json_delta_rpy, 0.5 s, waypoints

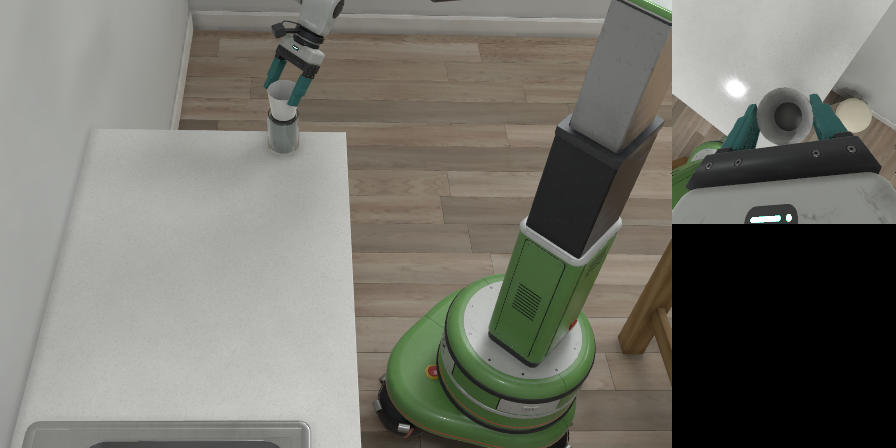R 553 272 1076, 2 58 -82, 100 -2 0, 69. Camera -488 1262 2265, 43 -50 -75, -72 -69 4

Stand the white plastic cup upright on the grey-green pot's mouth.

{"arm": {"position": {"x": 0.0, "y": 1.1, "z": -6.9}, "rotation": {"roll": -0.1, "pitch": 0.0, "yaw": 0.0}, "grip": 0.71}}
